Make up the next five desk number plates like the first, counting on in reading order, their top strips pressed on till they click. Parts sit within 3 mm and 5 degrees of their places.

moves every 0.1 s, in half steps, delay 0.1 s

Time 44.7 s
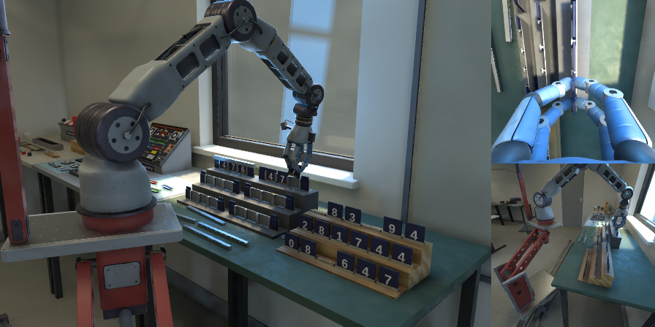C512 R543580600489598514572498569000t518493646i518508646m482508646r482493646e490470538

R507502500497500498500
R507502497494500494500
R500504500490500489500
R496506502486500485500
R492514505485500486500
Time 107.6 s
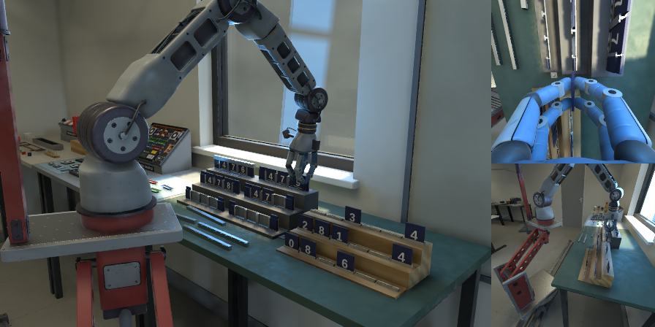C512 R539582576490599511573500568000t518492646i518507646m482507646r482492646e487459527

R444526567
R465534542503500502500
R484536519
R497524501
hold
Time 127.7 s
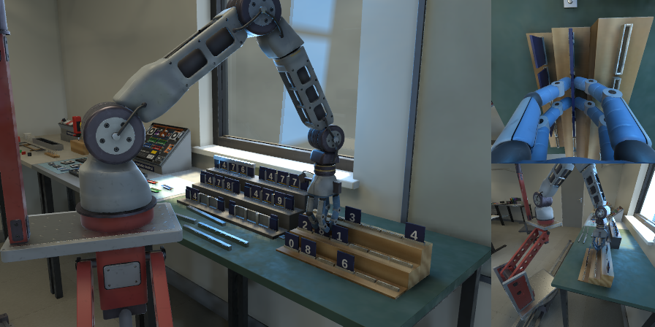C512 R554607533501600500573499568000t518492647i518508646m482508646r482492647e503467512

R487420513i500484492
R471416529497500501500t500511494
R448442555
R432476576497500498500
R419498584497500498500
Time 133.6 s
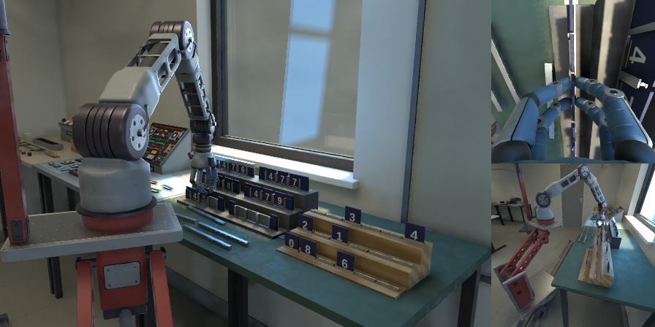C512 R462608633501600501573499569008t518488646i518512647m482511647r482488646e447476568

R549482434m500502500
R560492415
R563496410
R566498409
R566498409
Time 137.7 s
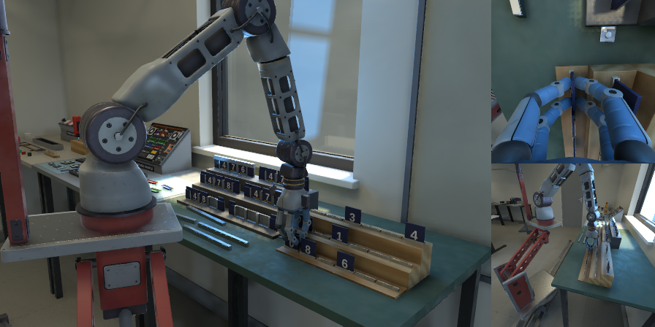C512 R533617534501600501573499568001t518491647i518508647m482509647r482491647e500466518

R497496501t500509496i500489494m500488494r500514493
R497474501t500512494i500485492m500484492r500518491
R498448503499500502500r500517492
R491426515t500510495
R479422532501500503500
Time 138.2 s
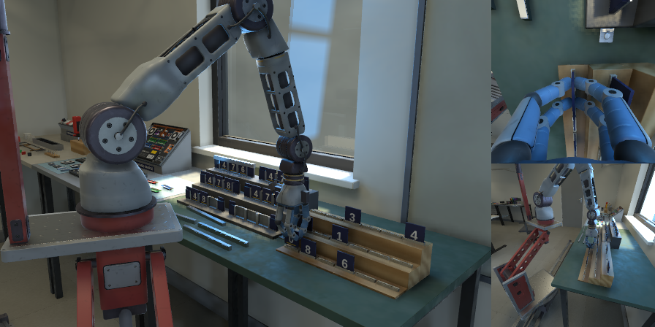C512 R533610534500600500573500568000t518493646i518507646m482508646r482493646e495460516

R459444557502500504500
R444474578502500504500
R434494591502500504500
R433496593504500505500
R435494594504500505500
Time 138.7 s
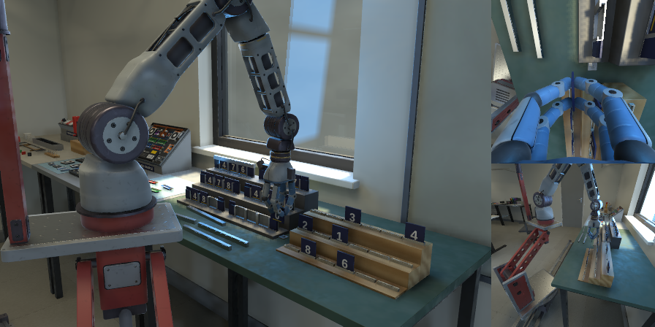C512 R522600549498600501573500568000t518493646i518507646m482508646r482493646e485455522

R436494592505500503500
R436494592505500503500
R436496592507500504500
R435496594506500506500
R436496592504500505500
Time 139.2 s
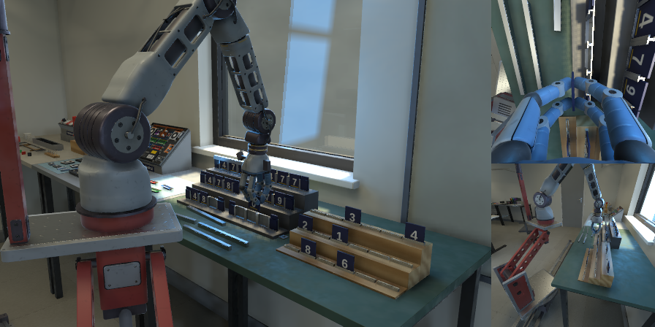C512 R506599573495600505573500568000t518493646i518507646m482508646r482493646e475455534

R436496592504500505500
R436494592505500503500
R436494592505500503500
R435494594505500503500
R436496592504500505500
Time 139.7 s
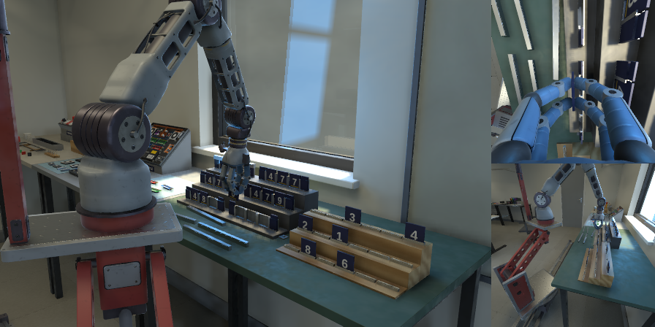C512 R488597600492599509573500568000t518493646i518507646m482508646r482493646e463459547

R436498592506500506500
R439506587
R445516577505500503500
R466528549
R487534522
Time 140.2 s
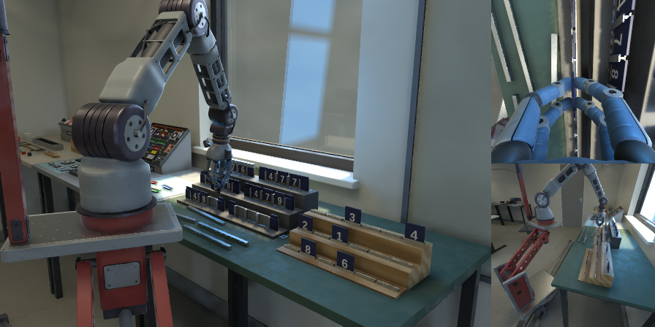C512 R472599621489599512573500568000t518493646i518507646m482508646r482493646e456466558

R498526503
hold
hold
hold
hold
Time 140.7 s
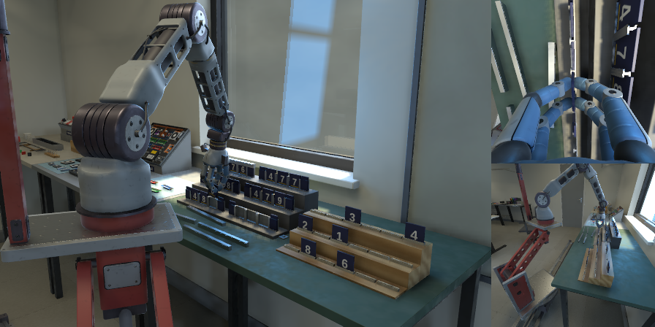C512 R472603623489599513573500568000t518493646i518507646m482508646r482493646e456468559

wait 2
R499504502
R499508502501498503500
R499510502
R500510500
R502506501
R506504501
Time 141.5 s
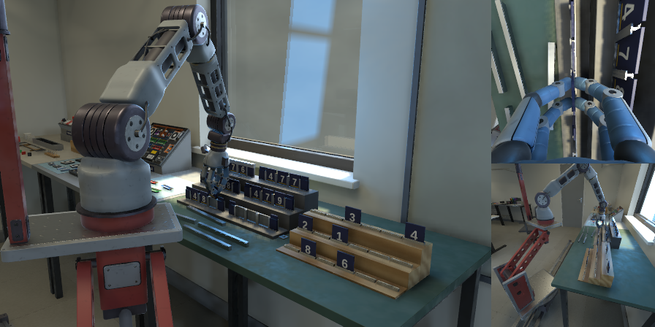C512 R471605623487598513573500569000t518493646i518507646m482508646r482493646e457470560

R509500501498500496500
R507502497494500494500
R500504500488500488500
R496508502485500486500
R491514507485500486500
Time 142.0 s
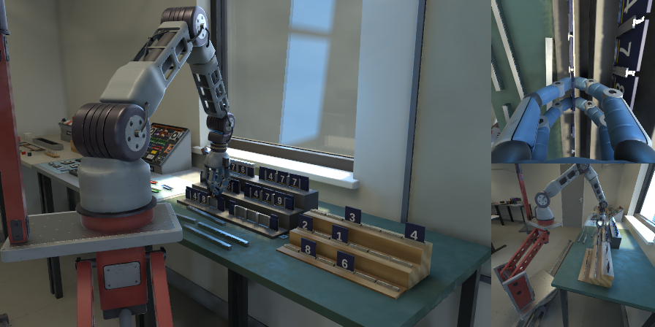C512 R473606623491599509573500568000t518493646i518507646m482508646r482493646e456470561

R492520505488500488500
R493524503493500491500
R497524501
hold
R499506502
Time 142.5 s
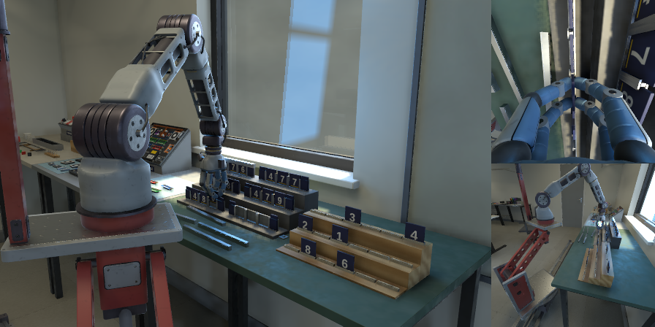C512 R471611623500600500573500568000t518493646i518507646m482508646r482493646e453475566

hold
hold
R500498500t500505498i500493497m500492497r500508497
Rt501500500i500499500m500500501r500501500
R500498500t500499500i500501500m500501500r500499500
R499498502
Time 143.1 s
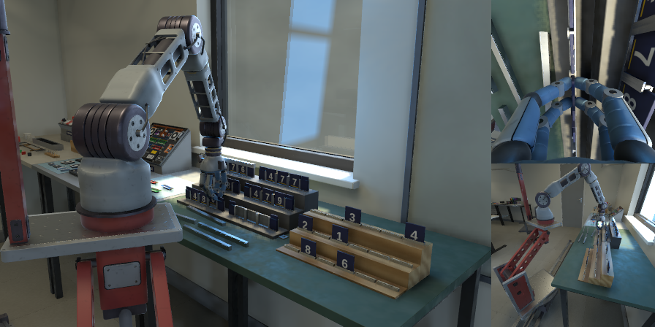C512 R471611623500600500573500568001t519491646i518509646m482509647r482492647e453475566

R499496502t500499499i500501499m500501499r500499499
R500490500
R506476494t500496500i500504500m500504500r500496500
R514464488
R539464465r500496500
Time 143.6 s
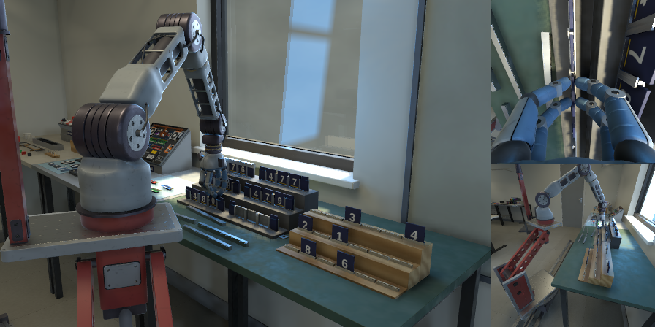C512 R472608623500600501573500568007t519488646i518511646m482511646r482489646e453474565

R563472442m500502500
R579480426t500499500i500501500
R582482425
R585484425
R584484422
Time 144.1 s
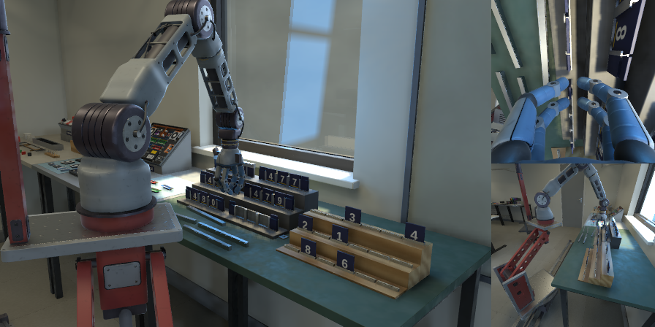C512 R489601607499600501573500568012t519486646i518514646m482514646r482486646e461466555

R584484422
R583484424
R585484425
R585484425
R584484422
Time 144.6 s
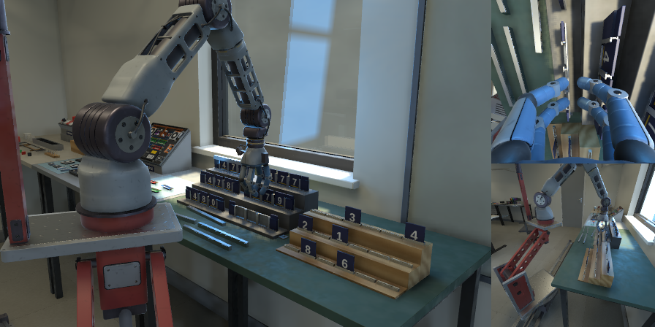C512 R510597587499600501573500568012t519486646i518514646m482514646r482486646e473460543

R583484424
R583484424
R585484425
R585484425
R585484425
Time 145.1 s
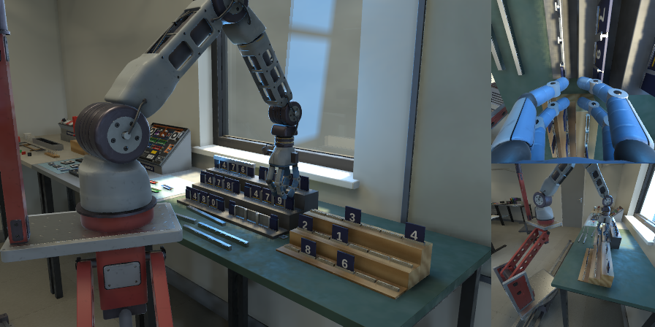C512 R534593566499600501573500568012t519486646i518514646m482514646r482486646e486458527

R583484424
R583486424
R583484424498502499500
R586484423
R586484423
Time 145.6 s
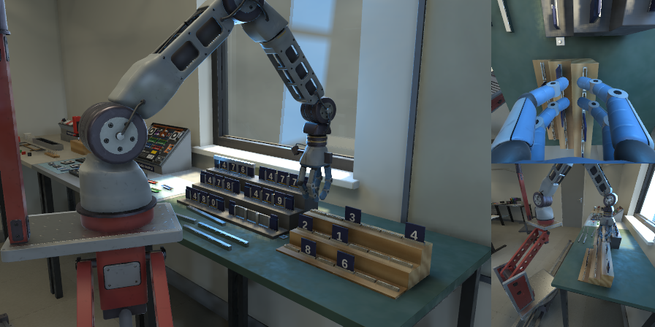C512 R555589546499600500574500568012t519486646i518514646m482514646r482486646e495459515

R585488425
R585492425
R585496425
R586498423
R584500422
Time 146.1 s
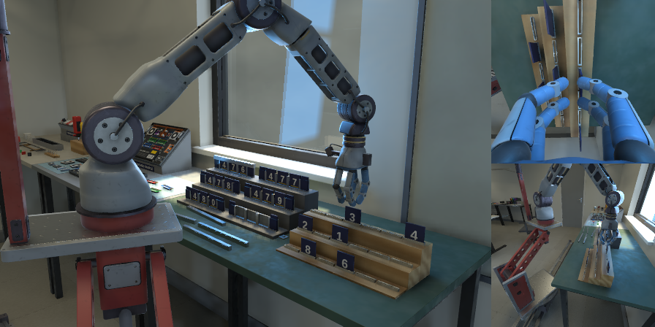C512 R574587528499600500574500568012t519486646i518514646m482514646r482486646e503464507

R586502423
R586502423
R586502423
R583504424
R571522435
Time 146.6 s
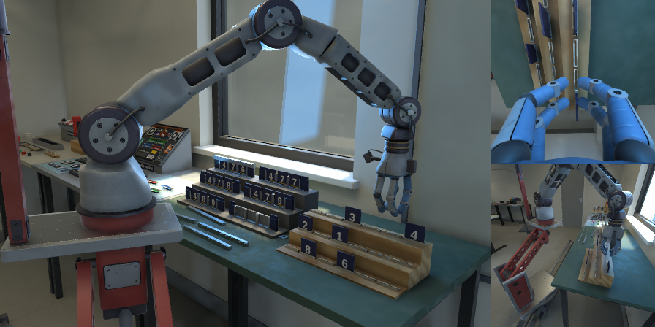C512 R598587506499600500574500568012t519486646i518514646m482514646r482486646e516478494

R557540448
R534548471
R514544488
R502526501
R499512502
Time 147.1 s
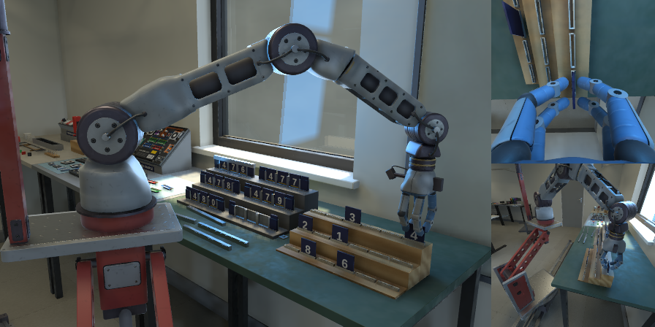C512 R606596499499600500574500568012t519486646i518514646m482514646r482486646e523489490

hold
hold
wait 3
R500498500t500503500i500498500m500497500r500503500
R501496498t500504500i500496500m500496500r500504500
R501498498t500504500m500496500r500504500
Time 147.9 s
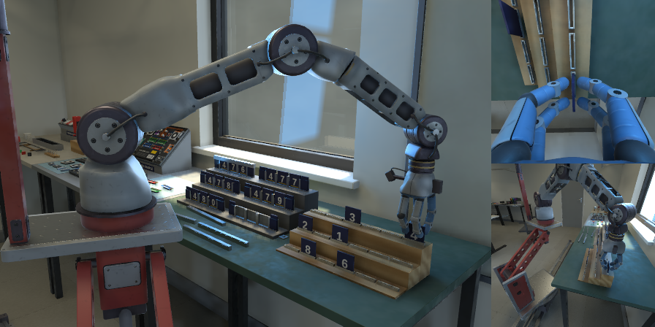C512 R606596499500600500574500568008t519488646i518512646m482512646r482488646e523489491

Rt500504500i500496500m500496500r500504500
Rt500504500i500496500m500496500r500504500
Rt500504500i500496500m500496500r500505500
R500498500t500499500i500501500m500501500r500502500
R500492500t500503498i500494497m500494497r500506497
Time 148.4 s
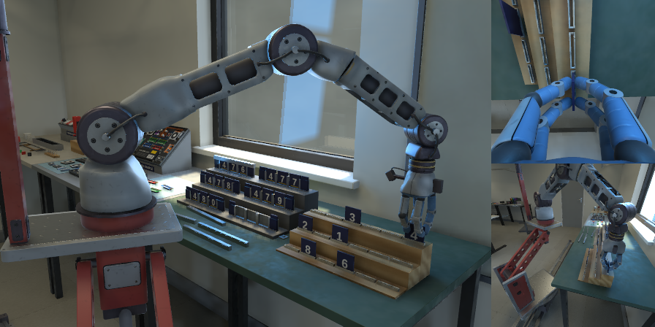C512 R606596499500600500574500568001t519492647i518509647m482509647r482492647e523489490

R500470500t500508496i500487494m500487494r500511494
R496446502t500512495i500483492m500482492r500515492
R481430516499500497500t500511495i500485493
R461430535m500485493
R437452555498500499500
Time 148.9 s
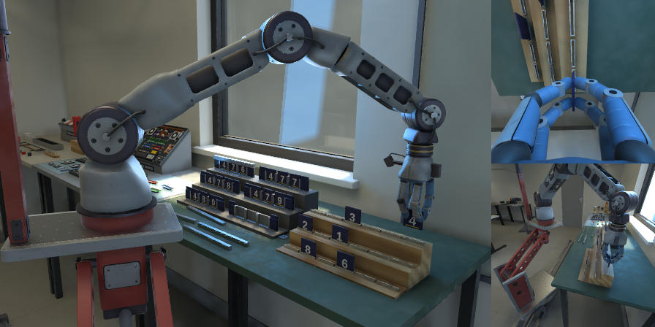C512 R603585501501600500574499568000t519493646i518508646m482508646r482493646e520483491

R422478568497500498500
R413494576
R413496576497500498500
R413502576
R412506578497500498500
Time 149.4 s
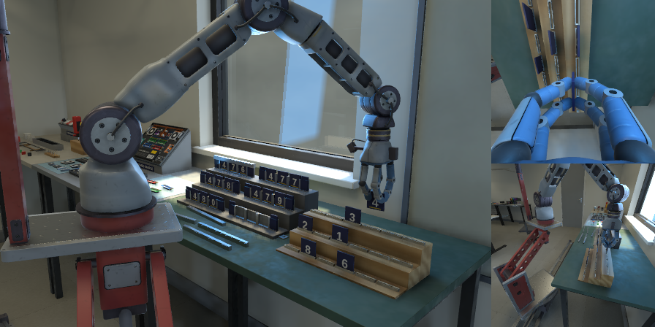C512 R583580519503600497574500568000t519493646i518508646m482508646r482493646e507466500

R413512576
R412516578497500498500
R414516574
R413516576497500498500
R414516574
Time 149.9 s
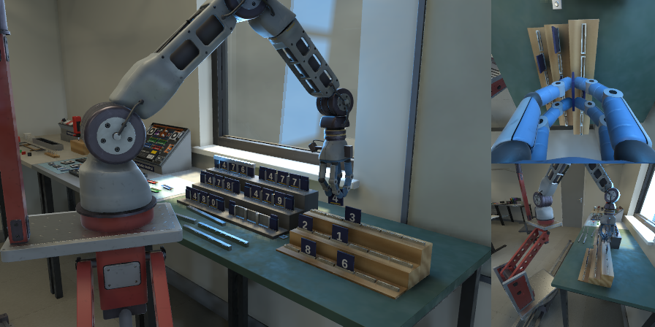C512 R561584538505600495574500568000t519493646i518508646m482508646r482493646e495458511

R413516576498500499500
R414516574498500499500
R413518576497500498500
R413516576498500496500
R413516576
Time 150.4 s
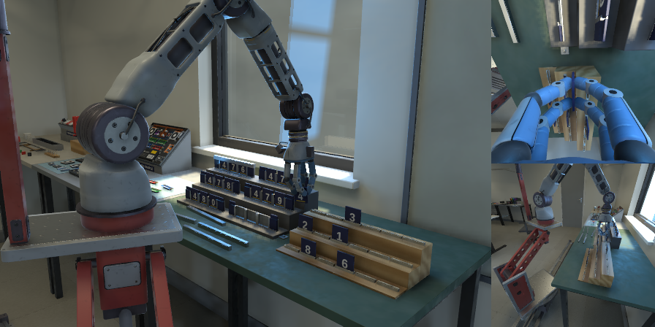C512 R537589560508599491574500568000t519493646i518508646m482508646r482493646e483455526

R413516576498500499500
R413516576497500498500
R413516576
R414518574498500499500
R414518574498500499500
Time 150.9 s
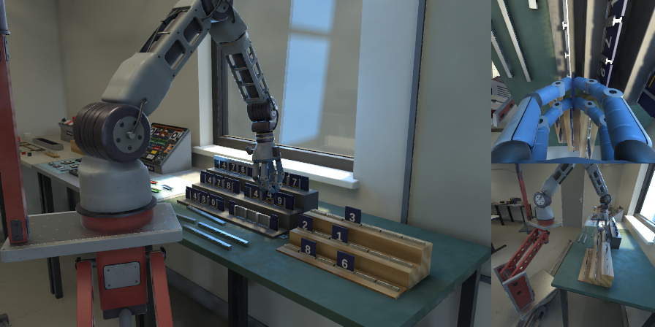C512 R517592577510599490574500568000t519493646i518508646m482508646r482493646e474456537

R414516574497500498500
R417522572497500498500
R427530564
R454538542
R480538518500500500500
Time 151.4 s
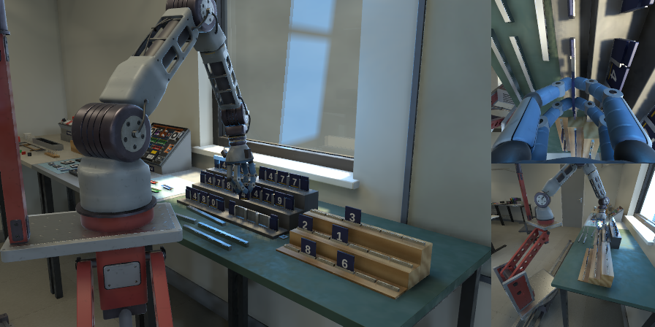C512 R497598595511598487574500568000t519493646i518508646m482508646r482493646e463462550

R496526502
R500510500
hold
hold
hold
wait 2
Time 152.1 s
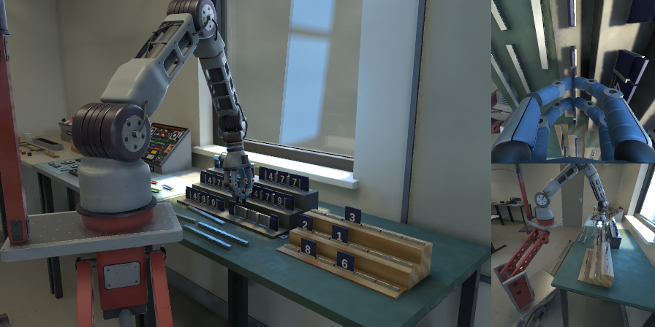C512 R496603596511598487574500568000t519493646i518508646m482508646r482493646e463465554

R500504500503500499500
R500508500
R500512500502500501500
R500512500
R503508502
R503504507
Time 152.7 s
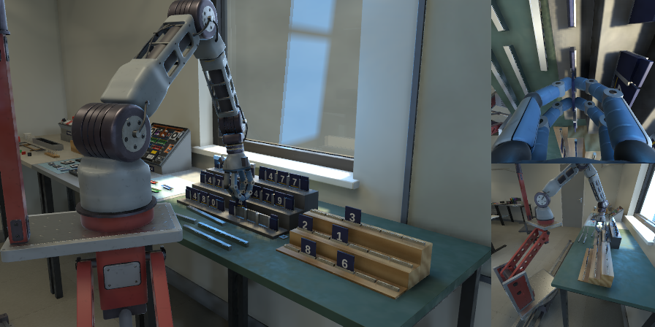C512 R496605596511599488574500568000t519493646i518508646m482508646r482493646e464466555

R500502507503500502500
R496502507506500506500
R500502500512500512500
R505506496515500514500
R504514493515500514500
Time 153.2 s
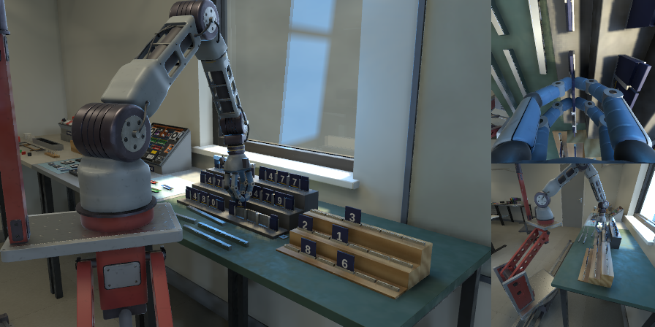C512 R496606597507599492574500568000t518493646i518508646m482508646r482493646e465466554

R504520493512500512500
R503524495508500507500
R502524497
R501516498
hold
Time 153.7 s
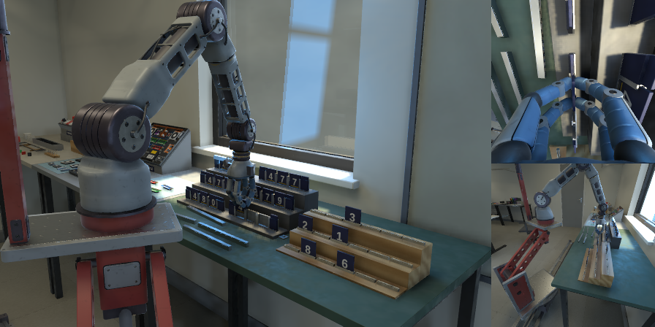C512 R496610596499600501574500568000t519493646i518508646m482508646r482493646e470468552

hold
Rt500508496i500489495m500488494r500511495
R500498500t500503499i500496499m500496499r500504499
Rt500499500i500501500m500501500r500499500
R500498500
R500496500
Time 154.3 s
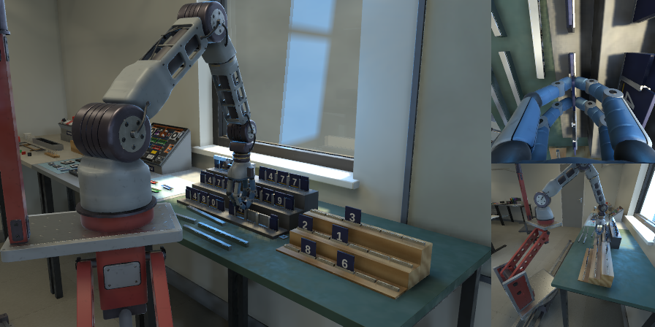C512 R497611596499600501574500568001t519492646i518509646m482509647r482492646e470468553

R500490500t500499500i500501500m500500499r500499500
R503478495t500497500i500503500m500503500r500497500
R509466485t500495500i500504500m500504500r500496500
R527468458
R544480431r500497500
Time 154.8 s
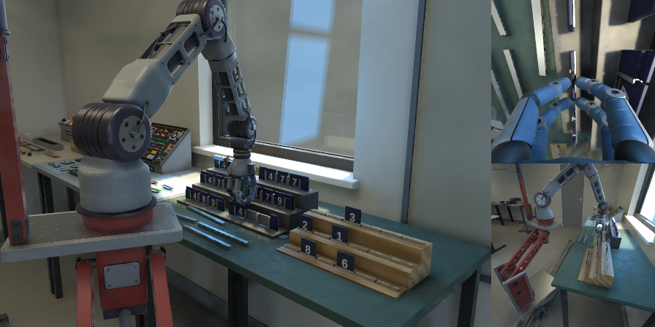C512 R498606594499600501574500568009t519487646i518513646m482512646r482488646e470464548

R557490413
R560494408i500501500m500501500
R563494407
R561494406
R560494408498500499500
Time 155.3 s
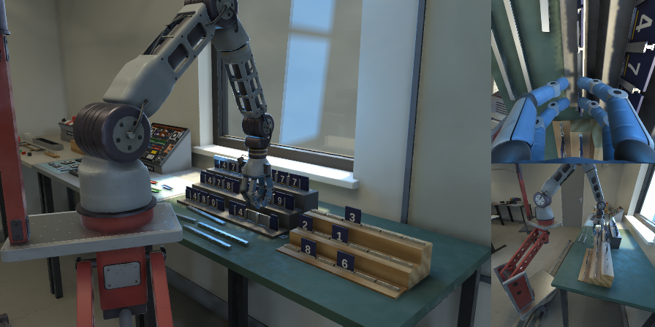C512 R512603571499600501574500568012t519486646i518514646m482514646r482486646e480459535

R560496408t500499500
R558496407
R561498406
R560504408
R560514408498500499500
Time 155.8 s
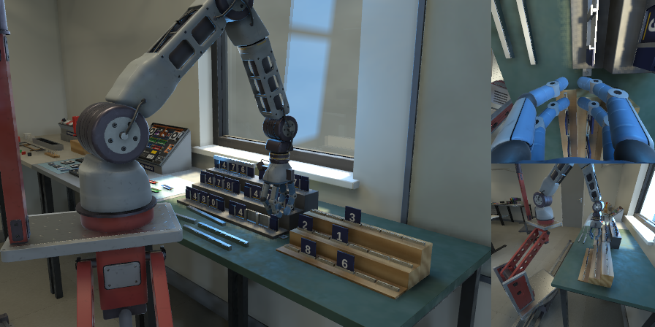C512 R527602547499600501574500568013t519485646i518514646m482514646r482486646e490457520

R559520409
R558524411
R551538423
R539550442
R522554467
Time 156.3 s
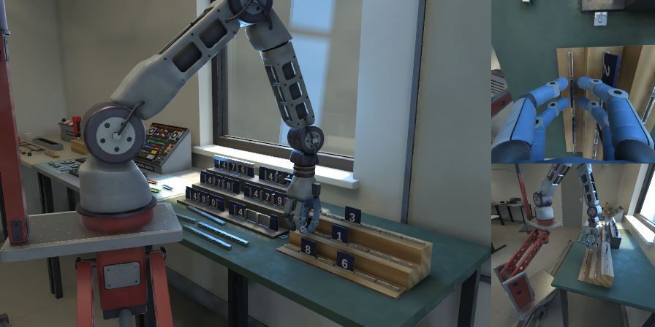C512 R540608527500600500574500568013t519485646i518514646m482514646r482486646e499461510

R508544486
R501526498
R499510502
Ri500502501m500502501
R499504502
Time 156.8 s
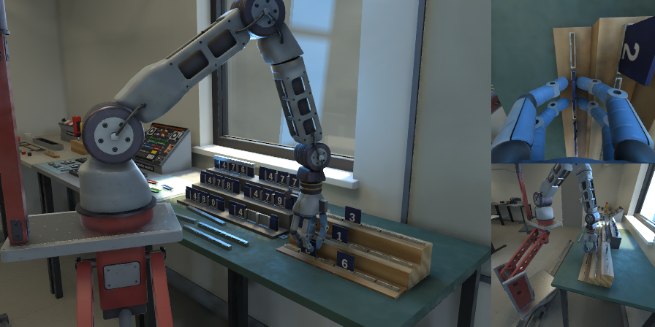C512 R543616523500600500574500568011t519485646i518512646m482513646r482486646e505468509

Ri500503501m500503501
hold
Ri500504501m500504501
Ri500504501
Ri500504502m500504502
Ri500504502
Rt500501500i500502501m500501501r500501500
Rt500504500i500497500m500496500r500504500
R500504504t500504500i500495500m500495500
Rt500504500m500495500r500504500
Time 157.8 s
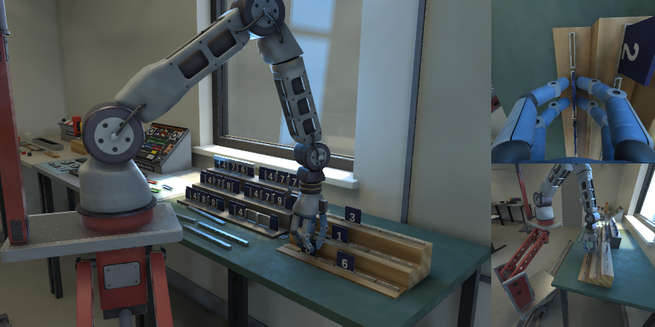C512 R543616523501600500574499568008t519488646i518512646m482512647r482488646e505468509

R499506502t500504500i500495500m500495500r500504500
Rt500504500i500495500m500495500r500504500
Rt500501499i500498499m500498499r500502499
R497500501t500505497i500493496m500492496r500508496
R497494501t500509495i500487493m500486492r500514493
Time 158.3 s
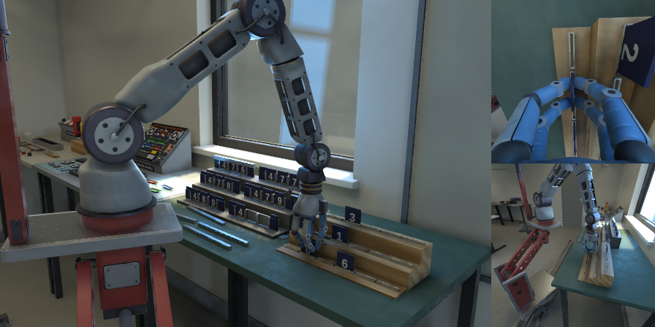C512 R543617523500600500573500568001t519490647i518507646m482507647r482490647e506468510

R499472502t500511495i500485493m500484492r500516492
R498448503i500486493
R489428519498500499500
R476428539497500498500
R460448567495500497500
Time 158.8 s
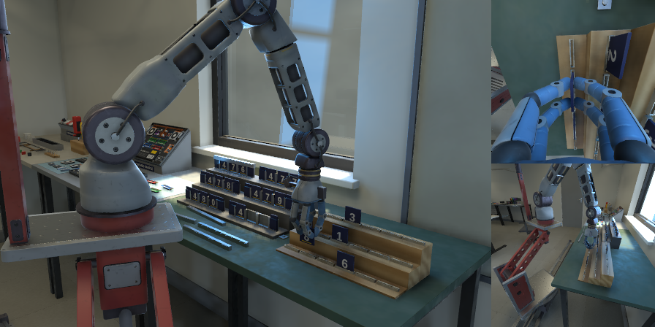C512 R542606525501600499574500568000t519492646i518506646m482506646r482491646e500462509

R447474585495500497500
R441490595496500495500
R440490597496500495500
R441490598494500494500
R441492598494500494500
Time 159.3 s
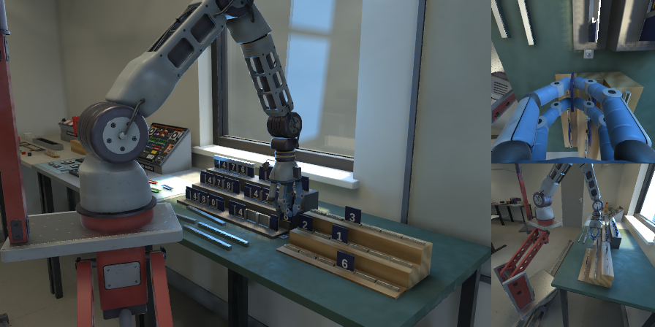C512 R528600547505600495574500568000t519492646i518506646m482506646r482492646e487456521

R441492595496500495500
R441492595496500495500
R441490595496500495500
R441492598495500497500
R446502591495500497500
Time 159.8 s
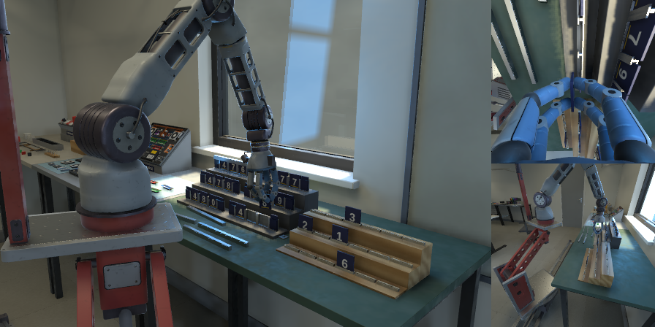C512 R514597572510599490574500568000t519492646i518506646m482506646r482492646e475456537

R452514581496500495500
R469528549
R487534522
R498526503
R499510502
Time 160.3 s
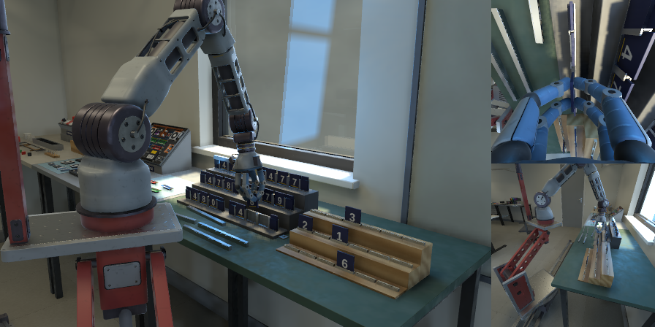C512 R505603586512598487574500568000t519492646i518506646m482506646r482492646e469463549

hold
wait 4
R500504500
R500508500501500503500
R500512500
R503510499
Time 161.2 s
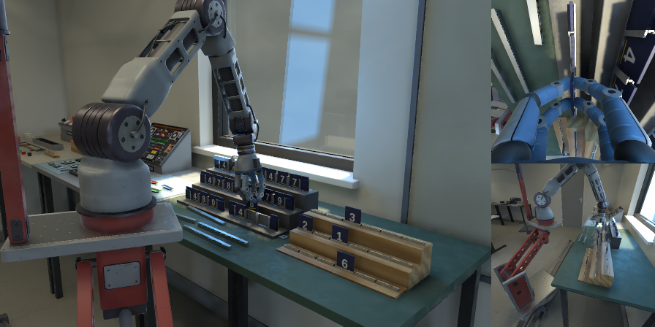C512 R505604586511599488574500568000t519492646i518506646m482506646r482492646e469464549

R503506502
R503504507
R499502509502500501500
R496502507506500506500
R500504500512500512500
